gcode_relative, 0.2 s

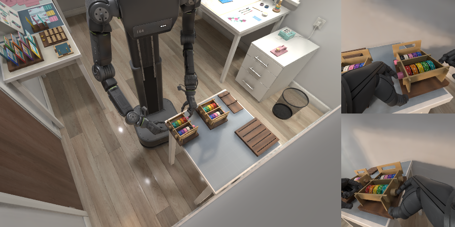R 418 -62 43, -13 84 -52, 99 15 0, 22, tips 12 16 104, 12 64 106, 6 36 62, -8 34 56, -18 33 50. L 386 83 43, 14 -53 -84, -97 -26 0, 28, tips 12 -13 104, 11 -72 105, 5 -36 63, -8 -34 55, -18 -33 50. Base. Camera 903 -245 986, -49 22 -84, 39 92 1

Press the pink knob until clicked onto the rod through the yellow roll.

T1 G91 G1 X0.9 Y0.1 Z0.2 A0.0 B0.1 C-0.2 S18.9
T1 M100 (index) 0.3 -1.9 -0.3
T2 G91 G1 X0.6 Y0.2 Z0.4 A-0.2 B-0.1 C0.1 S21.4
T2 M100 (index) 1.1 4.5 -1.0
